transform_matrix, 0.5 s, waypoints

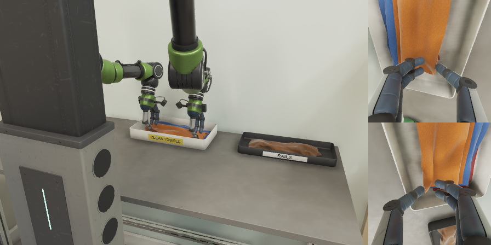R 508 -117 58, 15 0 -99, 99 0 15, 20, tips 0 -19 146, 12 18 146, -12 18 147. L 519 99 58, 20 0 -98, -98 0 -20, 21, tips 0 20 145, 12 -18 146, -12 -18 146. Base. Camera -596 -514 566, 86 35 -37, 38 -93 0
right matrix: 0.001 0.988 0.154 0.508 1.000 0.000 -0.004 -0.117 -0.004 0.154 -0.988 0.058; gripper: 0.020; thumb: 0.000 -0.019 0.146; index: 0.012 0.018 0.146; middle: -0.012 0.018 0.147
left matrix: 0.001 -0.979 0.202 0.519 -1.000 -0.001 0.002 0.099 -0.002 -0.202 -0.979 0.058; gripper: 0.021; thumb: 0.000 0.020 0.145; index: 0.012 -0.018 0.146; middle: -0.012 -0.018 0.146
base: 0.000 0.000 0.000

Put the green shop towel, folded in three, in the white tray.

right matrix: 0.002 0.916 0.401 0.492 1.000 0.001 -0.006 -0.118 -0.005 0.401 -0.916 0.101; gripper: 0.023; thumb: 0.000 -0.021 0.146; index: 0.012 0.020 0.146; middle: -0.012 0.020 0.147
left matrix: 0.001 -0.920 0.391 0.499 -1.000 -0.002 -0.002 0.100 0.003 -0.391 -0.920 0.100; gripper: 0.024; thumb: 0.000 0.022 0.145; index: 0.012 -0.020 0.147; middle: -0.012 -0.020 0.146
